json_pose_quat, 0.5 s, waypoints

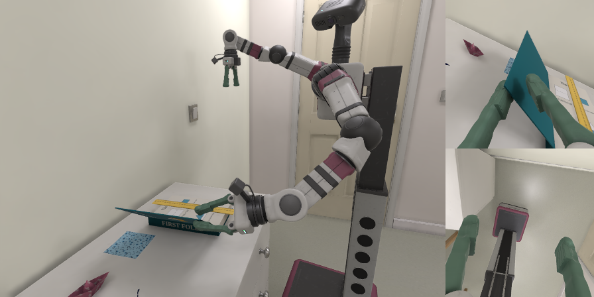R 527 17 423, 0 0 -100, 0 -100 0, 100. L 272 692 124, 93 28 -24, 36 -72 59, 19. Camera -23 1099 428, 47 -84 -26, -87 -48 -3
{"right": {"position": [0.527, 0.017, 0.423], "rotation": [0.000, 1.000, 0.000, 0.000], "gripper": 0.100}, "left": {"position": [0.272, 0.692, 0.124], "rotation": [0.110, 0.702, 0.354, 0.608], "gripper": 0.019}}

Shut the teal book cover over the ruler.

{"right": {"position": [0.527, 0.016, 0.423]}, "left": {"position": [0.284, 0.626, 0.171], "rotation": [-0.030, 0.705, 0.146, 0.693], "gripper": 0.014}}
